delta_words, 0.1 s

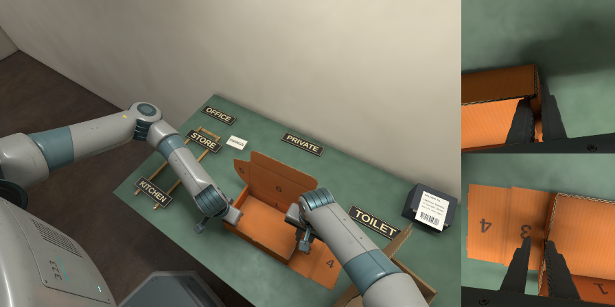R 152 866 268, 1 100 0, -84 1 54, 21. L -81 926 374, 13 97 20, -84 0 54, 9. Base. Camera 946, -7 81 58, 100 9 0

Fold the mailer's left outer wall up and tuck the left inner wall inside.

R right 26 up 10 away 4 cw 1 close 9 L left 17 down 1 away 39 cw 1 close 4 B500500500
